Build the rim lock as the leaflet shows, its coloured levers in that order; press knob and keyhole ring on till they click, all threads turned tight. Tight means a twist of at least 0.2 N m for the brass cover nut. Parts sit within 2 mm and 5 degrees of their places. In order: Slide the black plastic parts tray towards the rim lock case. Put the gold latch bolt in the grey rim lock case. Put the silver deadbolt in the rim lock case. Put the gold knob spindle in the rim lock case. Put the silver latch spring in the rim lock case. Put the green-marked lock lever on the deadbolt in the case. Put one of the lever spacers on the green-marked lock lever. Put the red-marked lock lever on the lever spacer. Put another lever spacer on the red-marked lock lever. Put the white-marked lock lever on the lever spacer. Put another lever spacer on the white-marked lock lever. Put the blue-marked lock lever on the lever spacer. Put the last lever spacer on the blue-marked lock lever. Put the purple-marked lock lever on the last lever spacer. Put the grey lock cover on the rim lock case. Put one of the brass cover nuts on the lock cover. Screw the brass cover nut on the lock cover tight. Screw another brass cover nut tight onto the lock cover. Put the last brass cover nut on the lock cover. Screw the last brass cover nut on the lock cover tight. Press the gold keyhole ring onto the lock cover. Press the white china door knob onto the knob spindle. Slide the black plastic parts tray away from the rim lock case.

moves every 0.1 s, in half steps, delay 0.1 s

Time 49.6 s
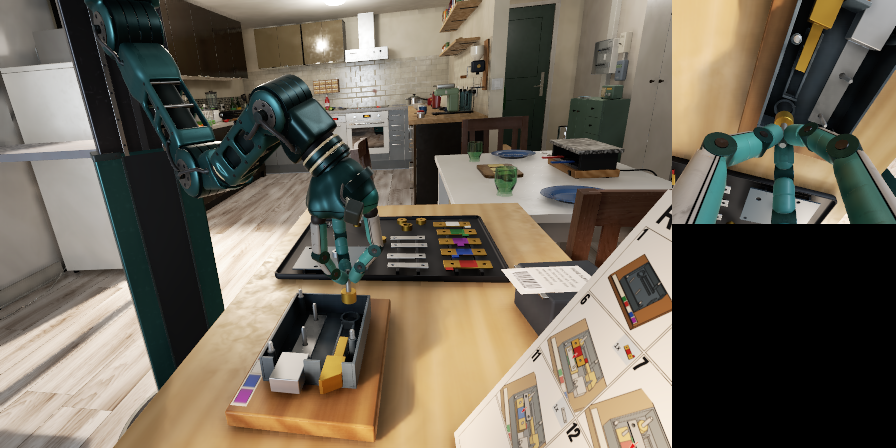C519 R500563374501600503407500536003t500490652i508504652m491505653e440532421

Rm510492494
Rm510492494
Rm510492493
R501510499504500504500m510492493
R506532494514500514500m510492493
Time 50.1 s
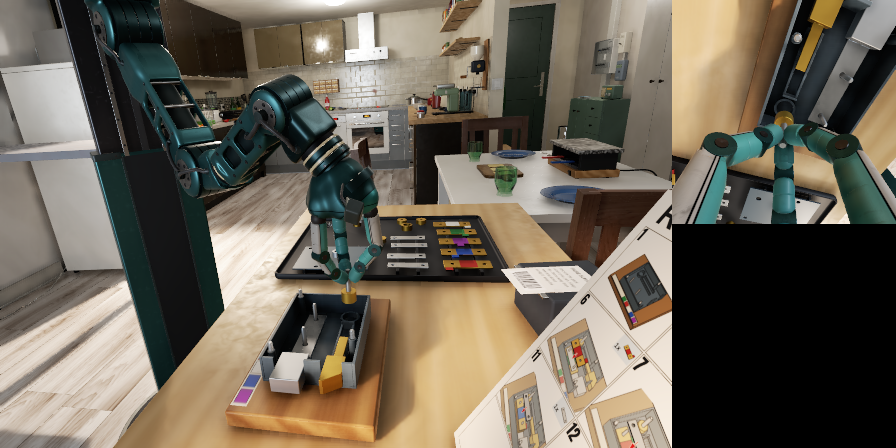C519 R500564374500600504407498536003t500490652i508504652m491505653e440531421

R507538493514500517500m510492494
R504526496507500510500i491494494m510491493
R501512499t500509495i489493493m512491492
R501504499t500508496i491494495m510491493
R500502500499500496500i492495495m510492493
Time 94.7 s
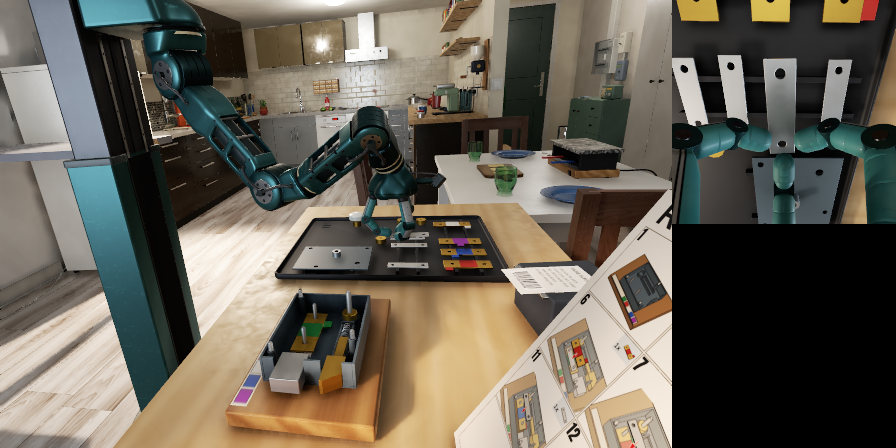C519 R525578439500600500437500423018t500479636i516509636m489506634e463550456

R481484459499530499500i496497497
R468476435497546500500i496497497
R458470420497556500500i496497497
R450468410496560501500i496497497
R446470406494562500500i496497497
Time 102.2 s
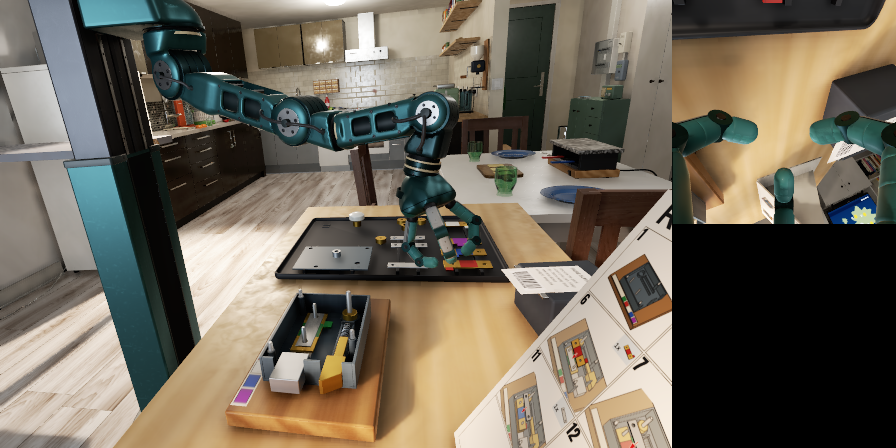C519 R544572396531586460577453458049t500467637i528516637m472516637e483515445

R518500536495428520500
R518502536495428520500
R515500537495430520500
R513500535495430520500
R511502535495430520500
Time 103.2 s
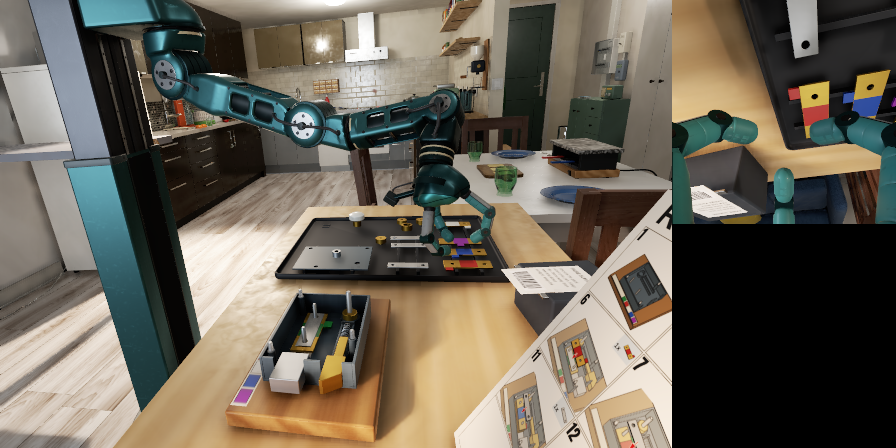C519 R551574415526596495566486573049t500467637i528516637m472516637e487518456

R507510524495430520500
R506512520495430520500
R505512518495430520500
R505512515496438518500
R504510513496446516500
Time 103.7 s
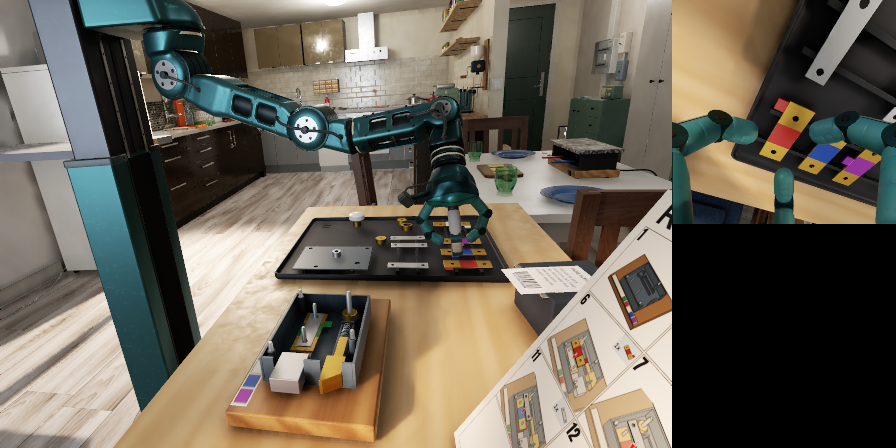C519 R552577420508600502510497599049t500467637i528516637m472516637e488520459

R503508508496456513500
R500508506496466510500
R500504503499480504500
hold
R500500500500500500500
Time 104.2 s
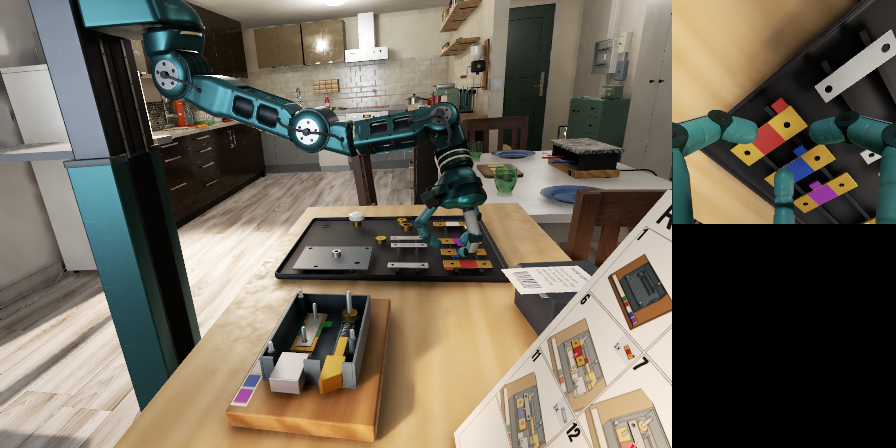C519 R553579422498600501479499598049t500467637i528516637m472516637e487521460

hold
hold
R501520501500500497500
R500538503499500496500
R500542503
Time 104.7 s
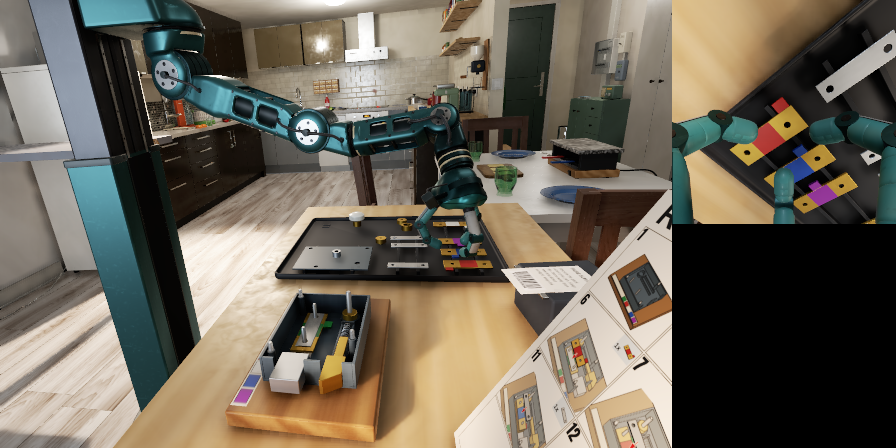C519 R553582422499600501479499598049t500467637i528516637m472516637e487523461

R501532501
R500522500
R500514500
R500506500
R500502500
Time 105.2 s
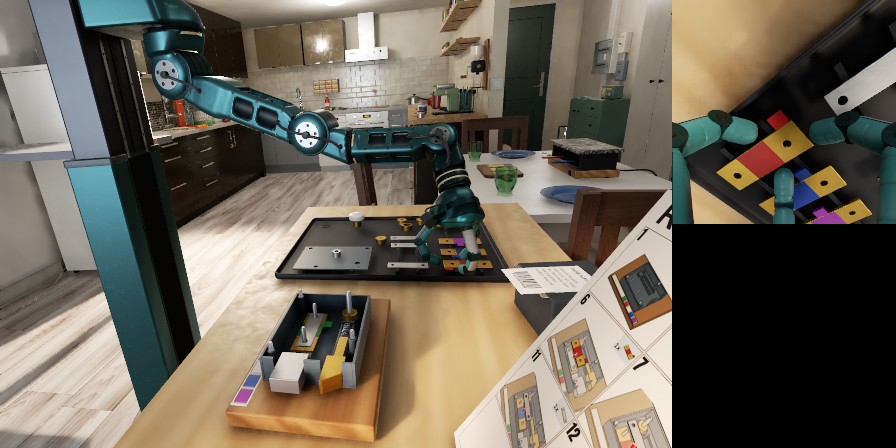C519 R553588423500600500479500598049t500467637i528516637m472516637e487522461

Rt500503499i498499499m502499499
Rt500506499i496498499m504498499
Rt500505499
Rt500502500i495497500m505497500
Rt500504500i496497500m505497500
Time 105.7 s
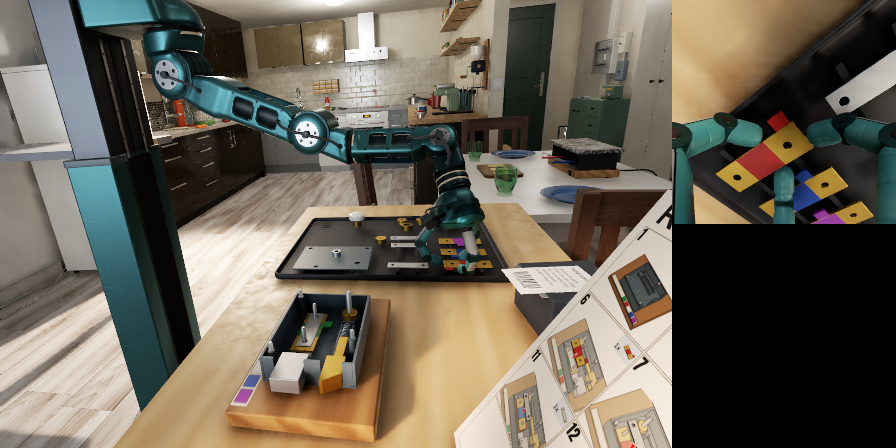C519 R553589423500600500479500598041t500472637i525514637m475515637e487522461

Rt500506500i496497500
Rt500505500i501500500m499500500
Rt500501498i497498498m503498498
Rt500502497i495497497m506497497
R499494501t500503497
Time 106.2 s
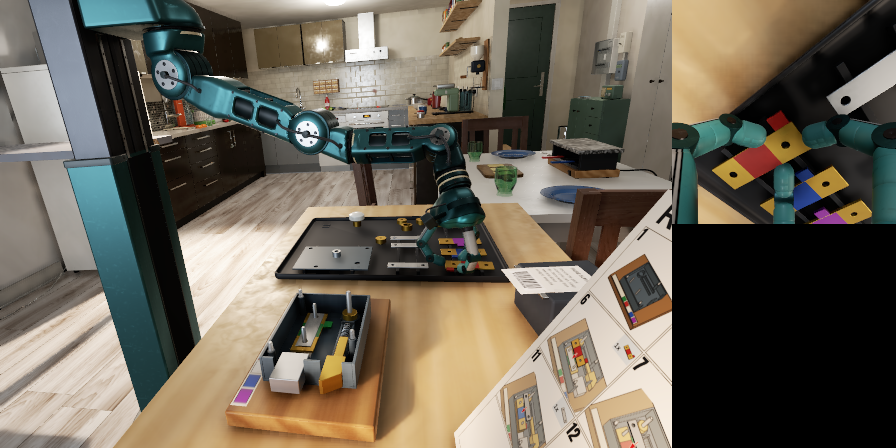C519 R553588422500600500479500598034t500474637i522513636m478513636e487522461

R497486500
R499478499i497498499
R500470500
R500458500
R500452500
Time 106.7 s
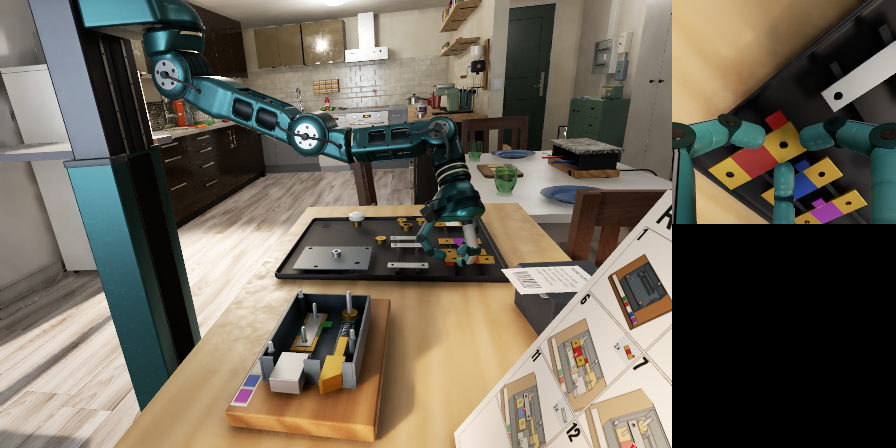C519 R553583422500600500479500598032t500474636i520512636m479512636e486524461

R500466500
hold
Rm504497498
Rm504497498
Rm504497498
R500498500
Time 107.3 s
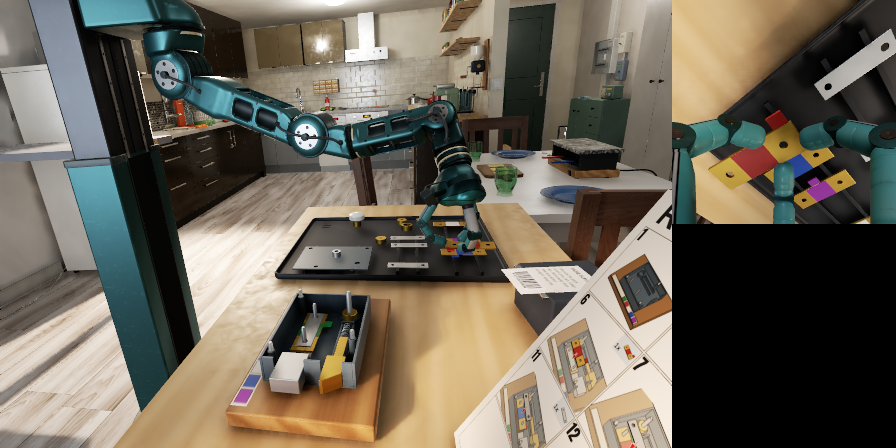C519 R553578422500600500479500598032t500474636i520512636m479512636e487523461

hold
R501498499
hold
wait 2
R494492497501518496500m503496498
R487484493504536493500m503496498
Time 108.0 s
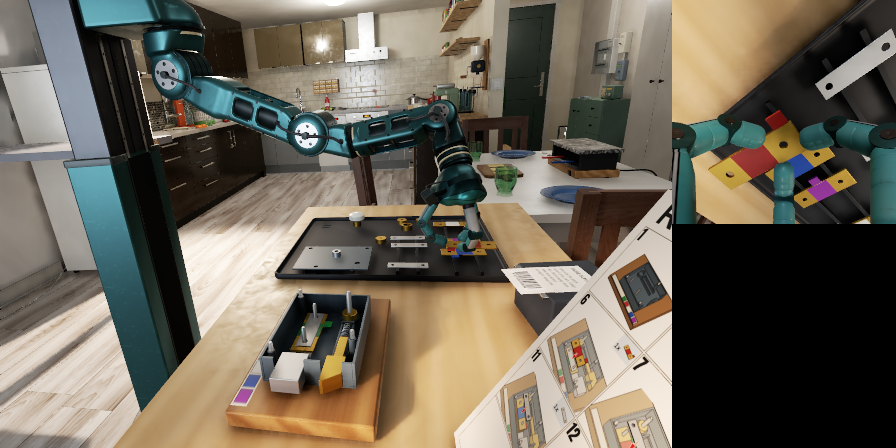C519 R553577422500600500481500598032t500474636i520512636m479512636e487523461

R481478485507552490500m503496498
R478474476507562487500m503496498
R477472469508568486500m503496498
R480472464508568486500m503496498
R481474456508570486500i498498499m503496498
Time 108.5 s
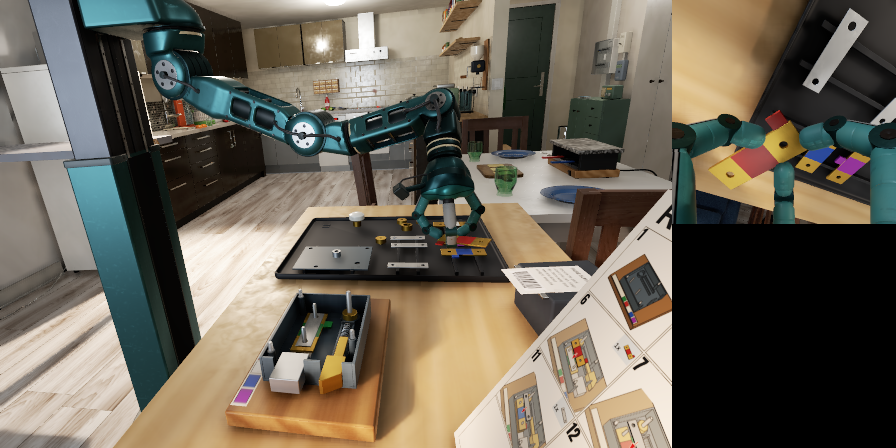C519 R548570416514599503538492592032t500474636i520512636m479512636e486521455

R481478454508570483500i498498499m503496498
R482478449507568481500i498498499m503496498
R485480447508568483500i498498499m503496498
R485482444508568483500i498498499m503496498
R485482441507568481500i498498499m503496498
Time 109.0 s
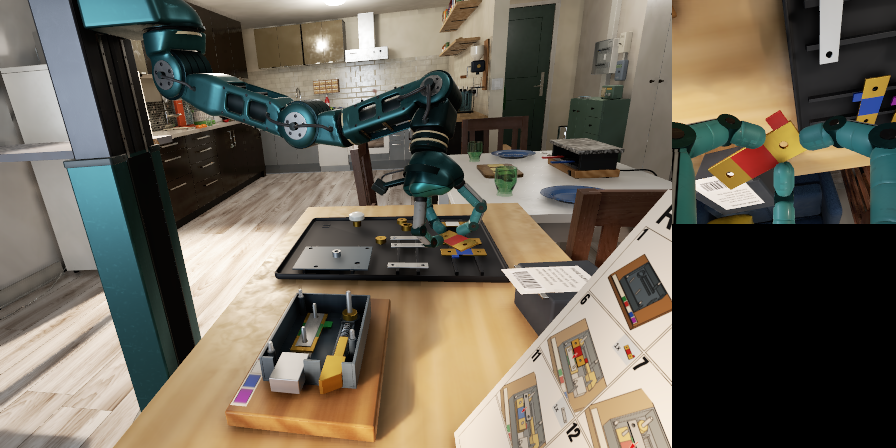C519 R544565403529596497580478556032t500474636i520512636m479512636e484513446

R483486442505568480500i498498498m503496497
R483486442507568479500i498498498m503496497
R481488442508568480500i498498499m503496498
R479488441507568481500i498498499m503496498
R475488442507568481500i498498499m503496498
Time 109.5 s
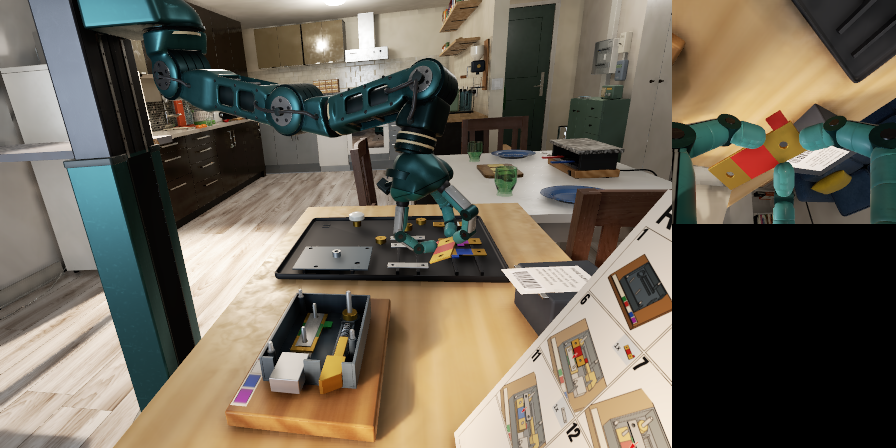C519 R540562387539590481592460497032t500474636i520512636m479512636e480507436

R472488445507568481500i498498499m503496498
R469490448508570483500i498498499m503496498
R465492453510570484500i498498499m503495497
R462492455510568484500i498498499m503495497
R458494457511568486500i498498499m503495497
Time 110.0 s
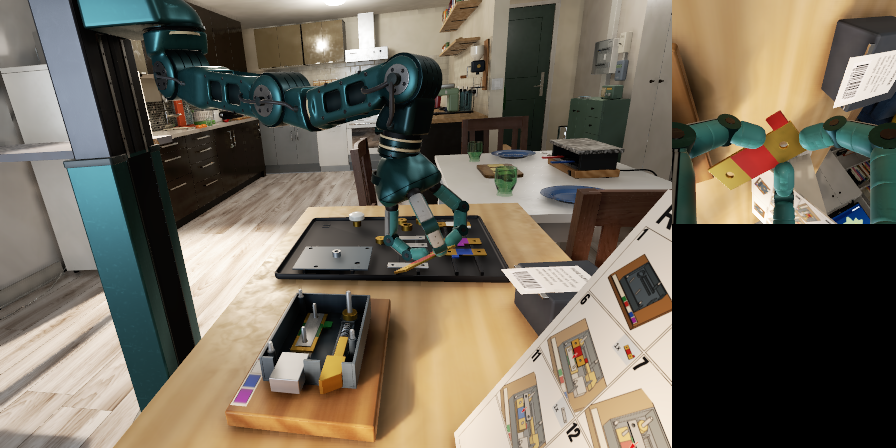C519 R531559373534586463564450442032t500474636i520512636m479512636e474505428

R453498463514568488500i498498499m503495498
R449500467517568488500i498498499m503495498
R446504470518568490500i498498499m503496498
R442508474520568491500i499498499m503496498
R440512478520568491500i499498499m503496497
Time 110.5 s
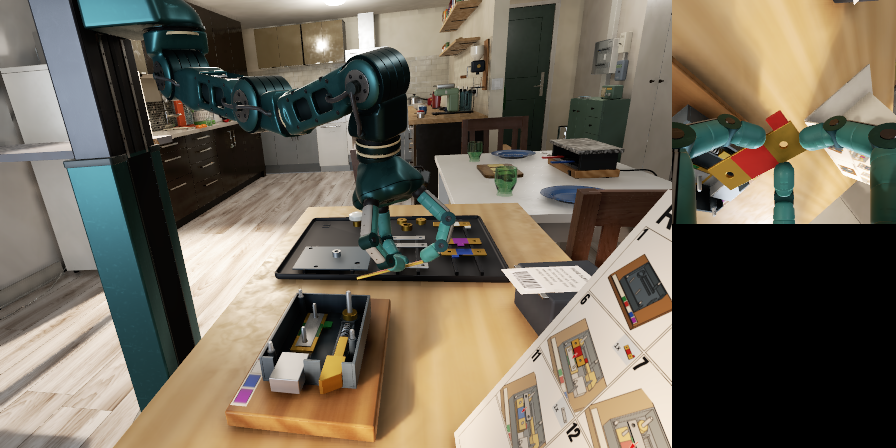C519 R518560363518589459510456411032t500474636i520512636m479512636e466506421

R437516481521568493500i499498499m503496497
R437516484521568493500i499498499m503496497
R438518487521568493500t500504498i499498499m503496498
R438522493522568491500i499498499m503496498
R439526494522568491500i499498499m503496498
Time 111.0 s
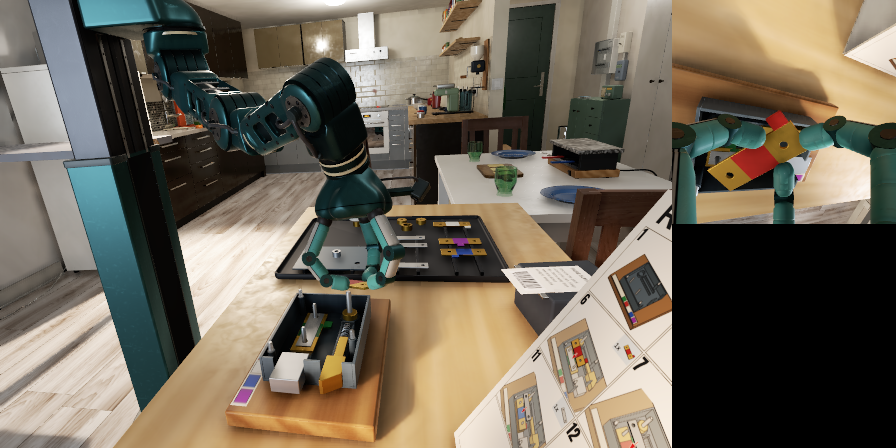C519 R501564359501596471451475417032t500474636i520512636m479512636e455515417

R442530497521566493500i499498499m504496498
R445530500523564494500i499498499m504496498
R452528504520560494500i499498499m504496498
R460526504517552494500i499498499m504496497
R472522503513542496500i499498499m504496497
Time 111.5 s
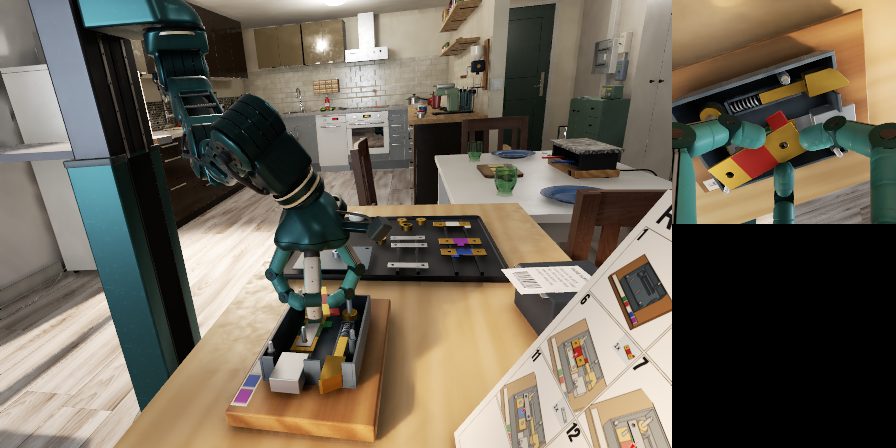C519 R487572360497600491411493455032t500474636i520512636m479512636e445526416

R480516503511532497500i499498499m504496497
R489508503507518498500i499498499m504496497
R496504501i499498499m504496497
Ri499498499m504496497
Ri499498499m504496497
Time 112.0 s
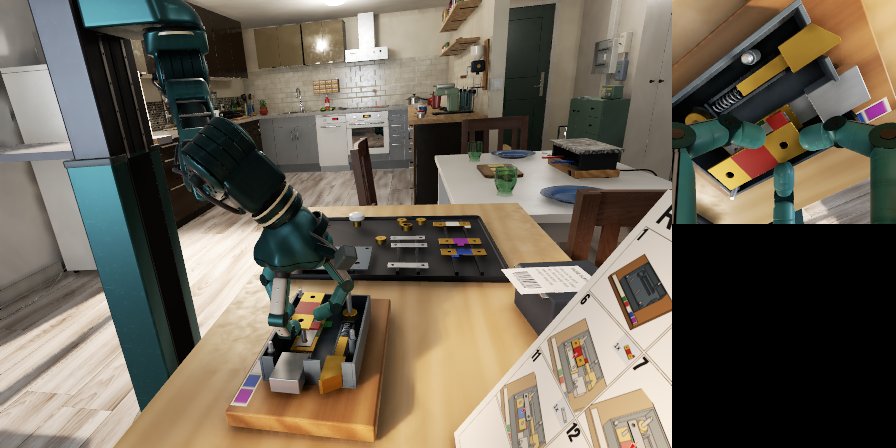C519 R483575360498600499404498473032t500474636i520512636m479512636e442529417

R500498500500500503500i499498499m504496497
R501500499500500511500i499498499m504496497
R503500500502498521500i499497499m504496497
R504500501503498523500i499497499m504496497
R504500501502498518500i499497499m504496497
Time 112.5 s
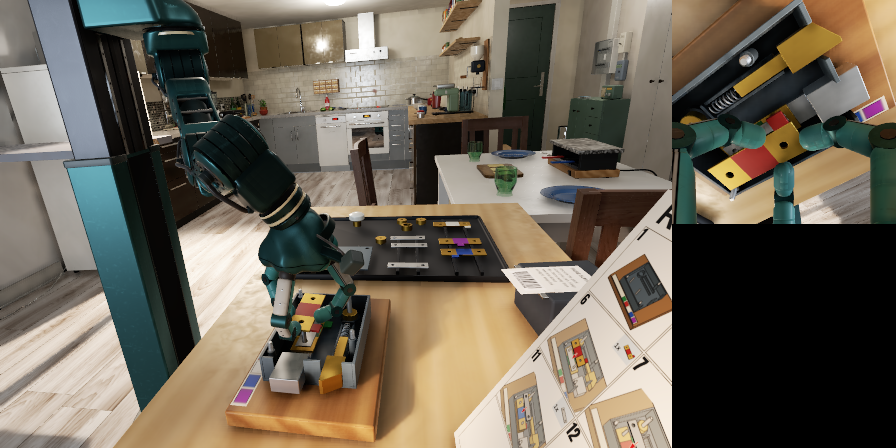C519 R483575360487599500405488473032t500474636i520512636m479512636e446522415

R501502501i499497499m504496497
R500504500500500503500i499497499m504496497
R500506500i499497499m504496497
R500504500i499497499m504496497
R500506500i499497499m504496497
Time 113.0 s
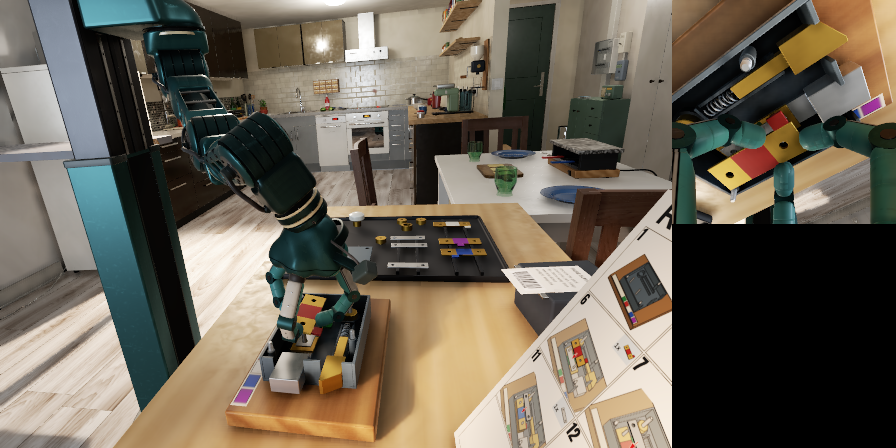C519 R483576360481598500406482472032t500474636i520512636m479512636e448520415

R500506500i499497499m504496497
R500508500i499497499m504496497
R500510500t500503499i499498499m503497498
Rt500501500i500499500m501499500
Rt500499500i501500500m499500500
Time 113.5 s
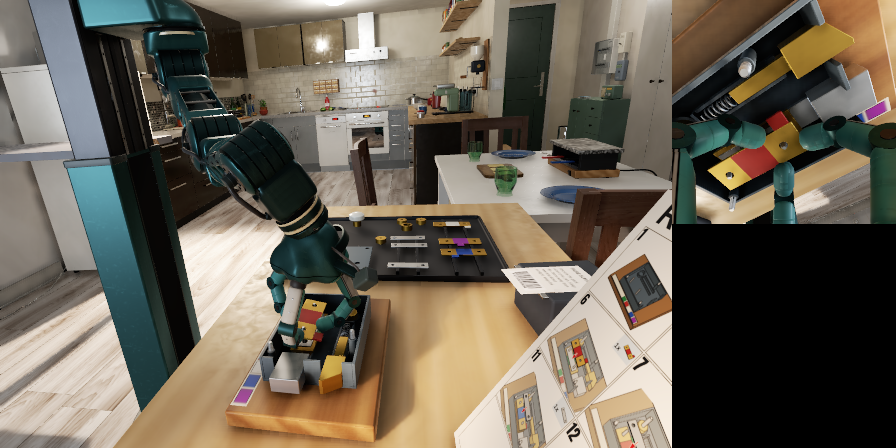C519 R483579360481598500406482472032t500474636i520512636m479512636e448520415

Rt500498500i501501500m499501500
Rt500498500i502501500m498501500
Rt500497500i503502500m497501500
Ri504502500m497502500
hold
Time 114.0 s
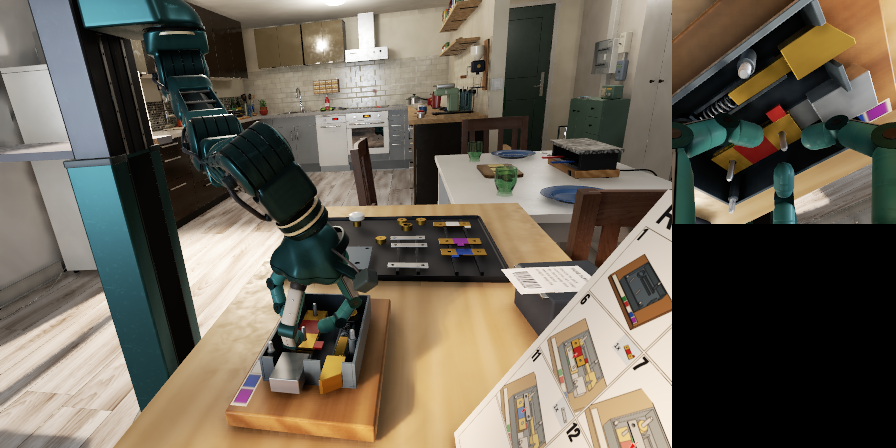C519 R483579360481598500406482472038t500471637i523513636m477513637e448520415

hold
hold
R500498500
R500486500
R500472500
R500452500t500501500
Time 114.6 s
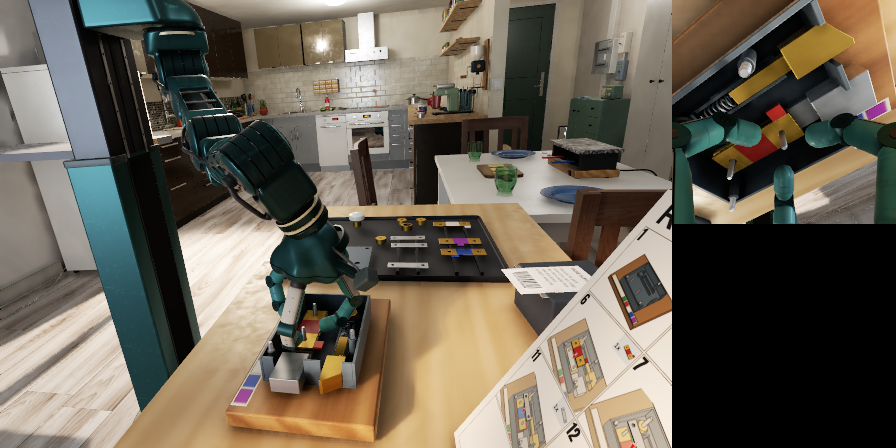C519 R483577360481598500406482472042t500470637i525514636m475514637e448519415

R499440501
R499456501
hold
hold
hold
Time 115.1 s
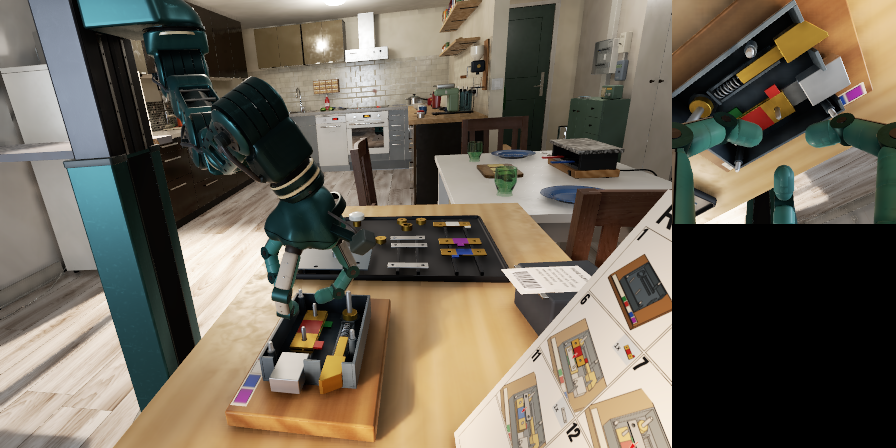C519 R483567360481598500406482472041t500471637i525514636m475514637e448518414

hold
hold
R501500501
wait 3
R519488521501494496500
R542476543503488491500
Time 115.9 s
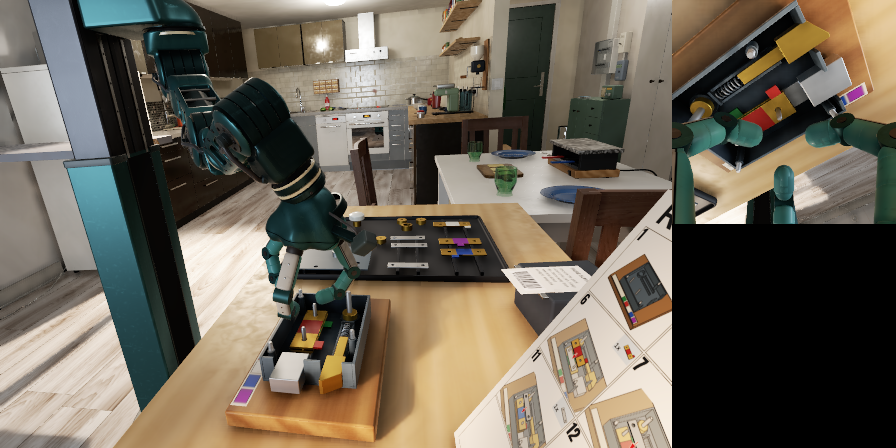C519 R484567361482598500406482472041t500471637i525514636m475514637e449519415

R565478568503484489500
R578488586503480489500
R582502599503478489500
R578512603504476490500
R573522606504474490500
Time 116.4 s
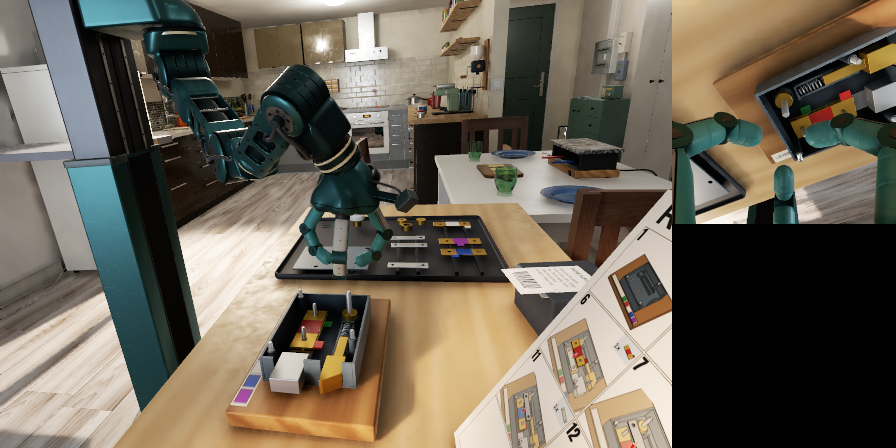C519 R505565385492600500412493453041t500471637i525514636m475514637e457530426

R570528609503474491500
R563534611501472493500
R554538611501470493500
R544540604501472496500
R537536591501474496500
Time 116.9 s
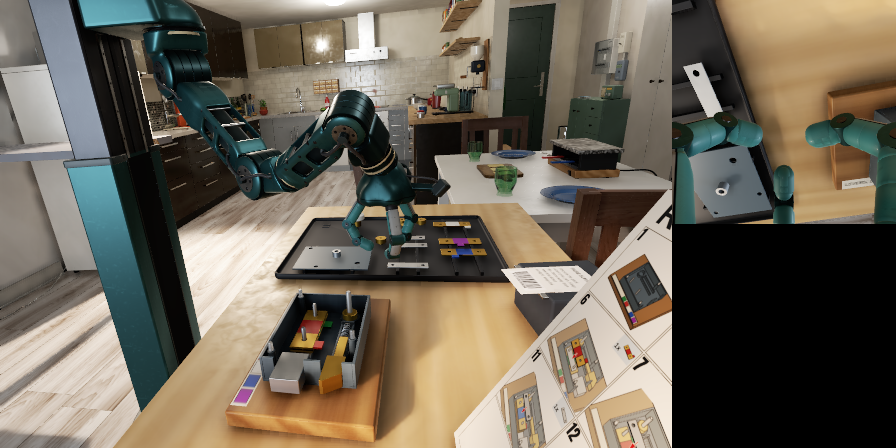C519 R519573411499600500425499434041t500471637i525514636m475514637e463542442

R527532573500478497500
R517526555501484499500
R509514531501492499500
hold
R500500500
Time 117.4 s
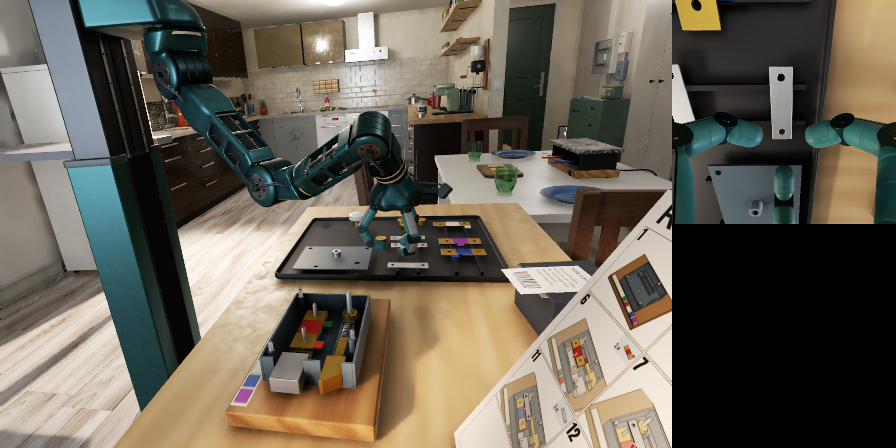C519 R525579426500600500436500423041t500471637i525514636m475514637e464546449

hold
R497504500t500503500i498499501m503498500
R494520500501498501500t500502499i498499500m502499499
R493536499t500504498i495497498m506497497
R494538497t500500499i499499499m501499499
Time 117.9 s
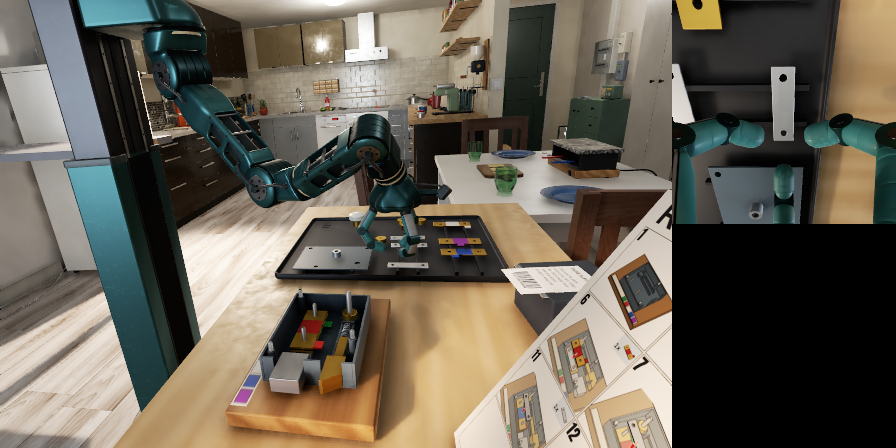C519 R524582426500600500436500423037t500473636i524514636m477513636e462547449

R499532499t500502499i496498498m504497498
R499524501t500500501i501500501m499501501
R499516501t500501500i498499500m502499500
R500506500t500500502i502501502m498501502
Rt500500501
